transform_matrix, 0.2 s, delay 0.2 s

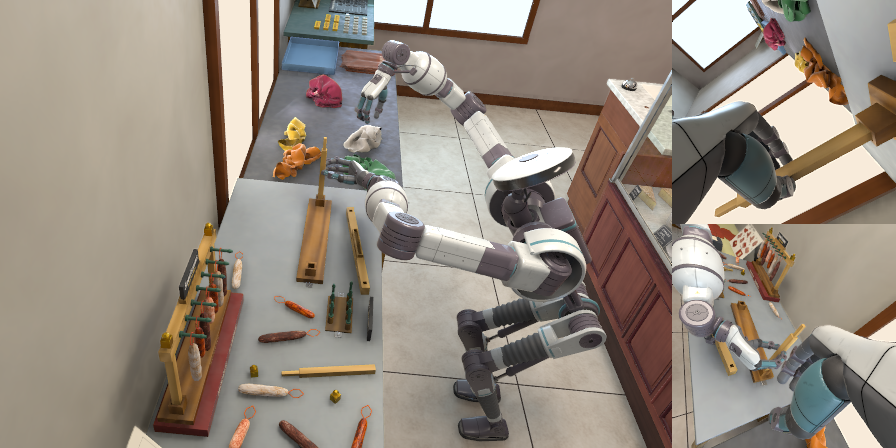R 656 -454 345, 0 0 -100, 70 72 0, 37, tips 22 29 153, 30 87 155, 6 86 154. L 806 -291 183, 100 0 1, 0 100 -2, 15, tips 21 -40 153, 30 -75 155, 6 -76 154. Base. Camera 758 1468 1332, 0 -78 -62, -100 -6 8
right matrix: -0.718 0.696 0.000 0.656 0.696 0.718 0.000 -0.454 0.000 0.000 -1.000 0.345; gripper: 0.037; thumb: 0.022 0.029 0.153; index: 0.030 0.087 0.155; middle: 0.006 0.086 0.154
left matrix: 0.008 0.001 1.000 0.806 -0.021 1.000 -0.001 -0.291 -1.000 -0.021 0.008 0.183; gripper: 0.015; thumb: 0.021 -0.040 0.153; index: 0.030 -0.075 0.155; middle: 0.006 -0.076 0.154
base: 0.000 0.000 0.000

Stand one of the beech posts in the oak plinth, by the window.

right matrix: -0.718 0.696 -0.002 0.657 0.696 0.718 0.000 -0.454 0.001 -0.001 -1.000 0.345
left matrix: -0.004 -0.008 1.000 0.807 -0.017 1.000 0.008 -0.291 -1.000 -0.017 -0.004 0.183; gripper: 0.016; thumb: 0.021 -0.039 0.153; index: 0.030 -0.076 0.155; middle: 0.006 -0.077 0.154
